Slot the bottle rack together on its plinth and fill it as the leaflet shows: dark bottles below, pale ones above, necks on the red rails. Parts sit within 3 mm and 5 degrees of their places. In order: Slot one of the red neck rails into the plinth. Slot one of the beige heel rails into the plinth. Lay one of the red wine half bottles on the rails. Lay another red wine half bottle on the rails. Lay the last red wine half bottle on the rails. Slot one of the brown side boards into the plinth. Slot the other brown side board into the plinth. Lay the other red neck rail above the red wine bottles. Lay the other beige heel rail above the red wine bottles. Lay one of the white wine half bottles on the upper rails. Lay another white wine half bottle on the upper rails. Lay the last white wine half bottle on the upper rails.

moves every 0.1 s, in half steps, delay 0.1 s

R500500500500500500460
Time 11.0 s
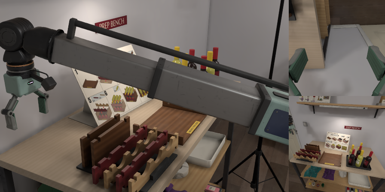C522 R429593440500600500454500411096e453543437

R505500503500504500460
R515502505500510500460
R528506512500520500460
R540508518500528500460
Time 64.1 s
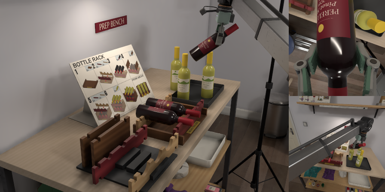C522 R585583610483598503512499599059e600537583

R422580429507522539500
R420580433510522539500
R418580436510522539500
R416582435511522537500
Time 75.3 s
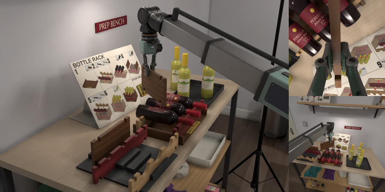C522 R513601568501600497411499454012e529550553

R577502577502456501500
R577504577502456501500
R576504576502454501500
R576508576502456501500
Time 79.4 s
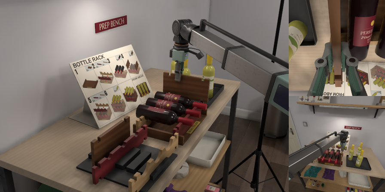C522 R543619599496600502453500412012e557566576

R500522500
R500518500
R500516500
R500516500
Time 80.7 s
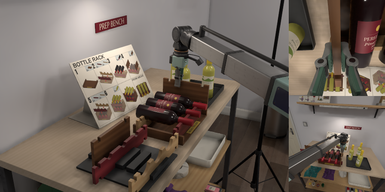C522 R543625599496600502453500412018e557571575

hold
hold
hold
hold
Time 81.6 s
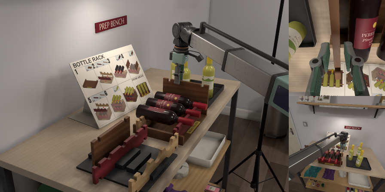C522 R543617598496600502452500412025e556563575

R455442434500532500500
R444466416498540499500
R440480411498544499500
R440492409498544499500
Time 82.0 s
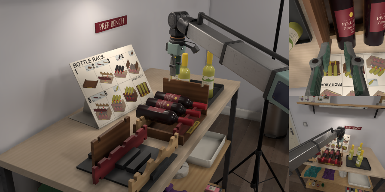C522 R535607587497600503437500423025e549556563

R439496408498544499500
R437498408498546499500
R438500410498546499500
R438502410498546499500
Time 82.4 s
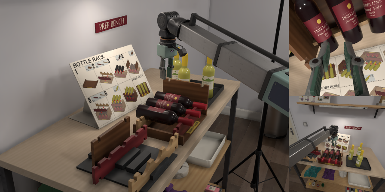C522 R523606569499600503416501446025e539555548

R439502408499544502500
R439500408499544502500
R439500408497544501500
R439502408498546499500
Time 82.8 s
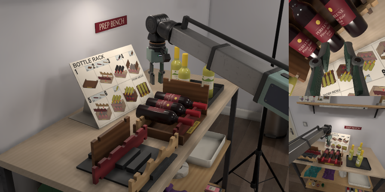C522 R514607555499600503406500467025e529556534

R439502408498546499500
R439502408498546499500
R438502410497544501500
R438504410497544501500
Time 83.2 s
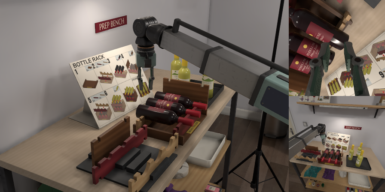C522 R503607539500600502400501494025e520556520

R439506408499544502500
R439506408499546502500
R439508408499546502500
R440514411497544501500
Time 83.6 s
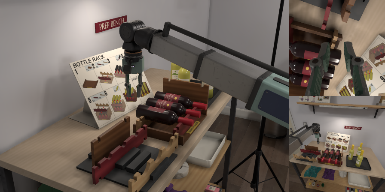C522 R492608523500600501402500522025e511557506

R443520417497540501500
R452534431497534501500
R463544445500528500500
R477550466500518500500
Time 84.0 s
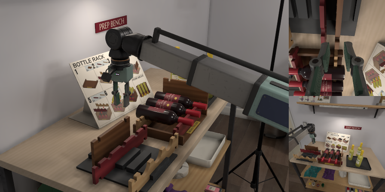C522 R483612509500600500410500544025e503562495

R488544483
R496530494
hold
hold
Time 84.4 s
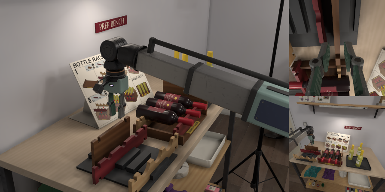C522 R481619505500600500413500549025e502567493

hold
hold
R501522503
R501542503
R501560503
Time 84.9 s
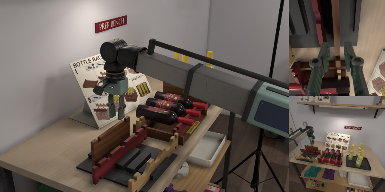C522 R481623506500600500413500549025e502570493

R499562502
R500552500
R500536500
R500520500
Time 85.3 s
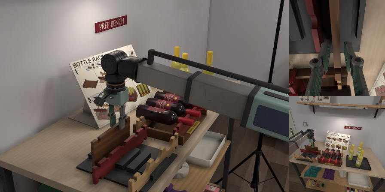C522 R481632506500600500413500549025e502578493

hold
R500502500
R500500500499500502476
hold
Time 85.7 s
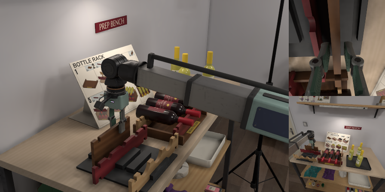C522 R481633506500600500413500549025e502579493

hold
hold
hold
hold
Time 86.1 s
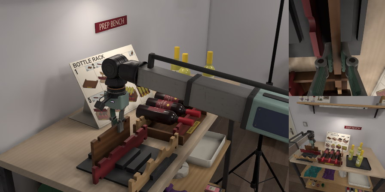C522 R481633506500600500413500549012e502579493

R500484500
R500466500
R502438501
R505420503498504499500
R515416510498516499500
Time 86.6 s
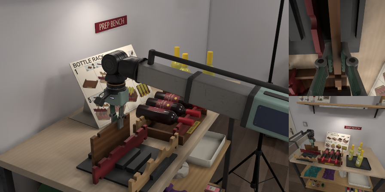C522 R481626506500600500413500549012e502571493

R528420516500530500500
R537438521500540500500
R543456522500542500500
R544470520500544500500
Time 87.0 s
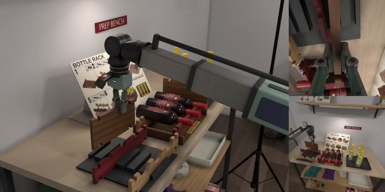C522 R485613509500600500423500564012e507561496

R546478521500544500500
R546482521500544500500
R545484523500544500500
R546484521498544499500
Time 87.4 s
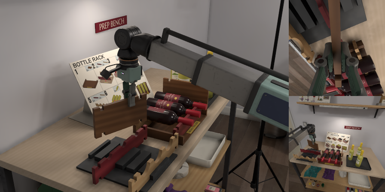C522 R493610512500600500442500582012e515558499

R546486521498544499500
R546486521500544500500
R546488521500544500500
R545488523500544500500
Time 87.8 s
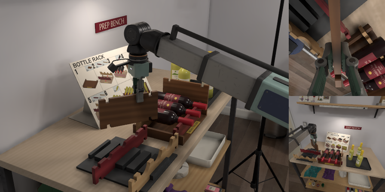C522 R502607517500600500470500595012e522556502

R545488523500544500500
R546488521500544500500
R546488521500544500500
R546490521500544500500
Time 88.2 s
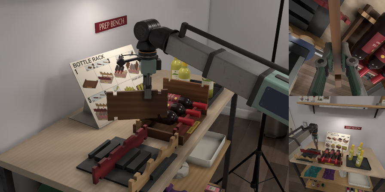C522 R509605520500600500493500600012e529555505

R546492521500544500500
R546494521500544500500
R544496520500542500500
R544502520502542501500
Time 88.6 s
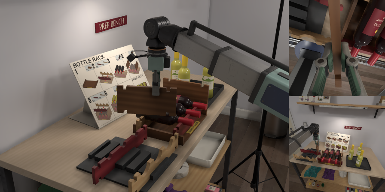C522 R517604524500600500520500598012e536554508

R542508519502538501500
R535524515500534500500
R527538514500526500500
R516544508500516500500
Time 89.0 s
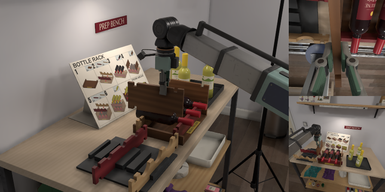C522 R524607527500600500542500591012e542557510

R507540504
R502526501
hold
hold
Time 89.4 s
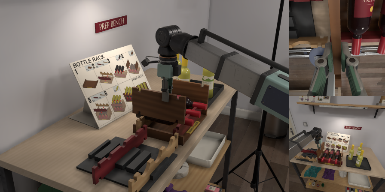C522 R525613528500600500546500589012e543562511

hold
R501516498
R502532496502502501500
R502542496
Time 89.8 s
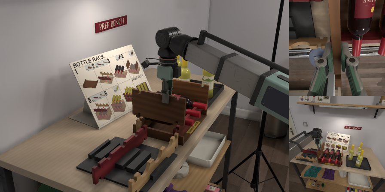C522 R526617527500600500547500588012e543564510

R501538498
R500532500500500500500
R500528500
R500524500
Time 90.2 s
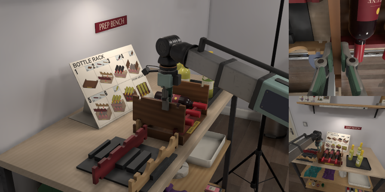C522 R526622527500600501547500588012e543570510

R500520500
hold
R500504500
hold
hold
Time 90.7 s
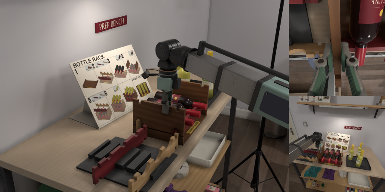C522 R525624527500600500547500588012e543572510

R501502498500500500513
hold
hold
R500502500
hold
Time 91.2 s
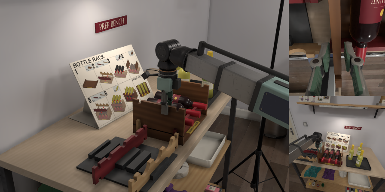C522 R526625527500600500547500588025e543572510

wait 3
R500478500
R500456500
R496428496500496500500
R490418488500488500500
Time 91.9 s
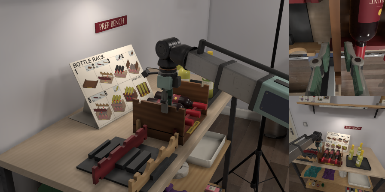C522 R525619527500600501546500589025e543567510

R474430476500476500500
R464456464500464500500
R455482457498456499500
R454498454498454499500
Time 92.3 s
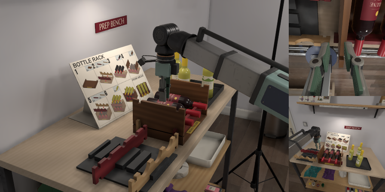C522 R520609522500600501529500596025e538559505

R452506453500452500500
R454510454500454500500
R454512454500454500500
R454514454500454500500
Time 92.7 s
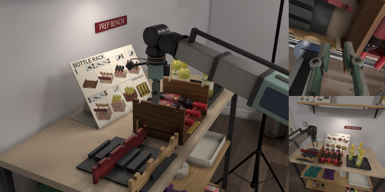C522 R513610515500600500504500600025e531560499

R454514454500454500500
R452516453500452500500
R453516456500452500500
R452516453499454502500
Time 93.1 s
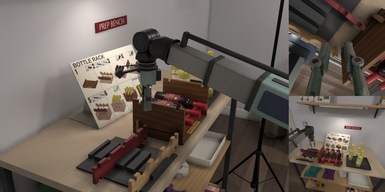C522 R505613507500600501476499597025e524562492

R454514454499454502500
R454514454500454500500
R454516454500454500500
R452518453498454499500
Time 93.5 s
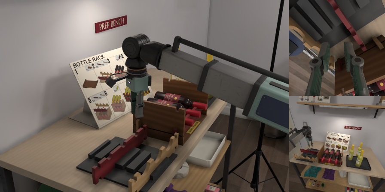C522 R496615498500600501450499586025e516564485

R454520454498454499500
R454522454500454500500
R455526457500454500500
R456532458500456500500
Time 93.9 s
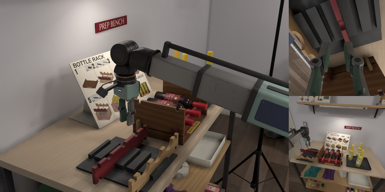C522 R488619490500600500427500569025e509567478

R461542462500462500500
R469552469499470502500
R480552481499480502500
R489548490
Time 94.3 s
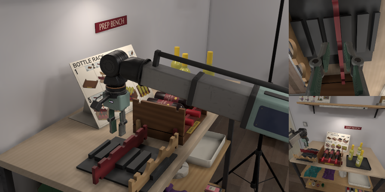C522 R482627484500600500414500551025e504575474

R497532496
hold
hold
hold
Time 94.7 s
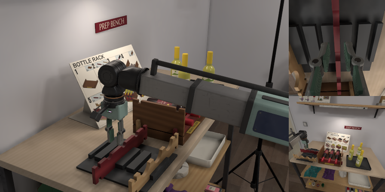C522 R481632483500600500413500549025e504578473

hold
R498522499
R497544501
R497562501
R499562502
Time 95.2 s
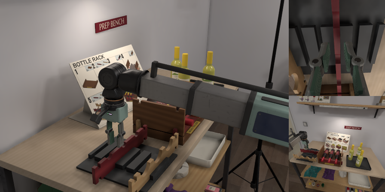C522 R481638483500600500413500549025e504583473

R500552500501500498500
R500536500
R501522498
hold
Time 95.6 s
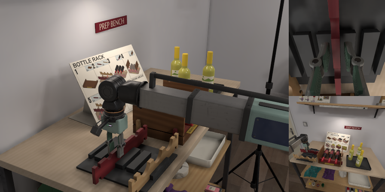C522 R481645483500600500413500549025e503590473

hold
R500500500500500500476
hold
hold
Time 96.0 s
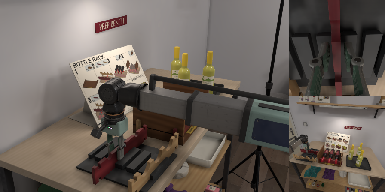C522 R481646483500600500413500549017e503590473

hold
hold
hold
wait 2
R500482500
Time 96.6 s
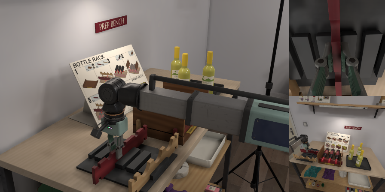C522 R481646483500600500413500549011e503590473

R500462500
R500434500
R504412497
R508390493504500497500
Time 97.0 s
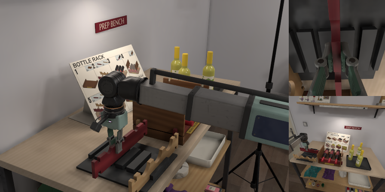C522 R481636483500600500413500549011e503582473

R518378491506500496500
R530374497510498494500
R545380509510498494500
R562398533509500496500
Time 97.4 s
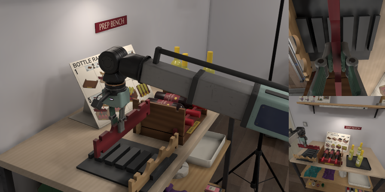C522 R485615483503600505412500548011e506563470

R578420558
R588442578501500498500
R593458587
R593470592498498499500
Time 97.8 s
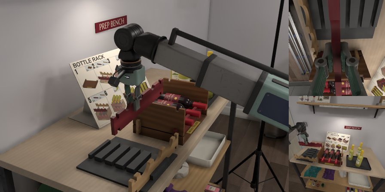C522 R500603495504600506412500548011e519553479

R592476593
R593480596497500501500
R592482598497500501500
R592486598497500501500
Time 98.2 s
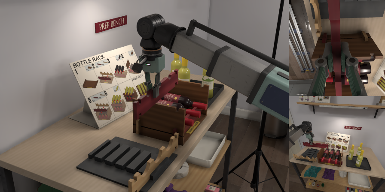C522 R516599511503600504412500548011e533550495

R590486597499498502500
R593488596499498502500
R593492596497500501500
R589498594497500501500
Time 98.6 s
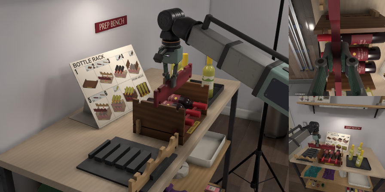C522 R532597529501600503412500547011e548549510

R583506589497500501500
R569520575
R553532558497500501500
R532540534
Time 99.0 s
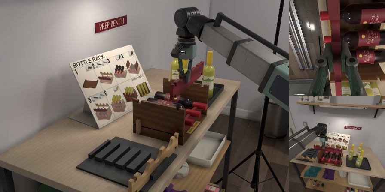C522 R546601544500600500412500547011e559551523

R516540517500500500500
R505528503
R502514501
hold
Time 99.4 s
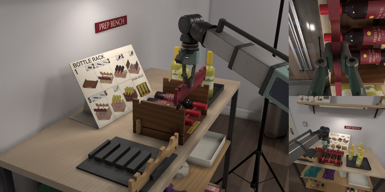C522 R547606545500600500412500547011e561556525

R500500500
hold
R500502500
R500516500
R500532500
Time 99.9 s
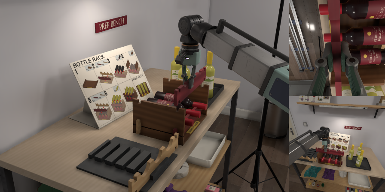C522 R547607545500600500412500547011e561557525

R501540498
R499538497
R498532499
R500528500
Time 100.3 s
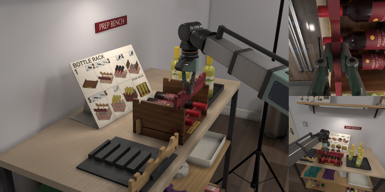C522 R547613544500600500412500547011e561562525

R500522500
R500520500
R500512500
hold
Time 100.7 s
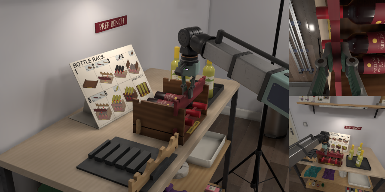C522 R547617545501600501412500547011e561565524

hold
R500504500500500500514
hold
hold
hold
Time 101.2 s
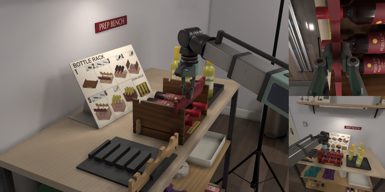C522 R547617545501600501412500547026e561566524

hold
hold
R500480500
R498456499
R494432490
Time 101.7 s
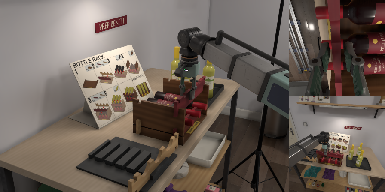C522 R547616544501600501412500547026e561563524

R488420476
R471436443
R454460414
R443490391
